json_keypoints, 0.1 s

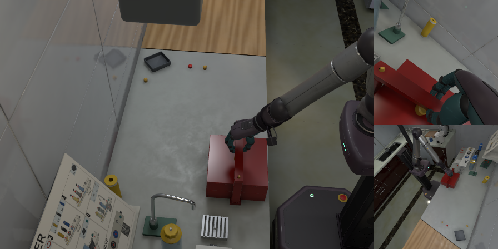R 509 92 166, 1 -2 -100, 100 0 1, 23, tips 14 26 124, 23 64 125, 6 65 126, -10 43 56, -22 42 51. Base. Camera 595 1008 1363, 7 -64 -76, -99 -10 0
{"arm": {"points": [506.9, 94.8, 285.7, 487.0, 92.5, 165.4, 530.3, 92.4, 166.1], "thumb": [14.4, 26.4, 124.2], "index": [23.4, 64.5, 125.2], "middle": [6.3, 65.0, 125.7], "ring": [-10.3, 42.7, 56.0], "little": [-22.1, 42.1, 50.7]}, "base": [0.0, 0.0, 0.000]}

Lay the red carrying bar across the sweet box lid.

{"arm": {"points": [506.8, 95.0, 285.1, 494.1, 92.6, 164.9, 522.8, 92.5, 165.3], "thumb": [14.4, 29.4, 124.2], "index": [23.4, 62.5, 125.2], "middle": [6.3, 64.0, 125.7], "ring": [-10.6, 42.2, 55.8], "little": [-21.7, 42.1, 50.6]}}
